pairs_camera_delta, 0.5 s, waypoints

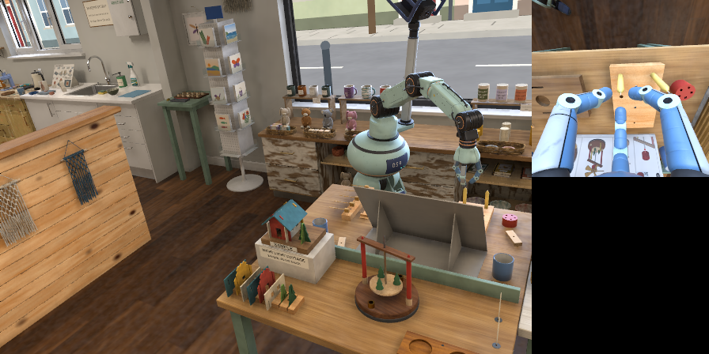R 790 15 1728, 15 89 42, 40 33 -85, 28, tips 0 -22 146, 19 11 147, -19 11 147. Base. Camera 987, -14 -90 -42

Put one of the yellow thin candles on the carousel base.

position x=+8 y=+50 z=+20 rotation rx=-0.1 ry=+0.1 rz=+0.0 grip=+1 thumb thumb_x=+0 thumb_y=+0 thumb_z=+1 index index_x=+0 index_y=+0 index_z=+0 middle middle_x=+0 middle_y=+0 middle_z=+0 | base forward=+0 left=+0 turn_left=+0.0
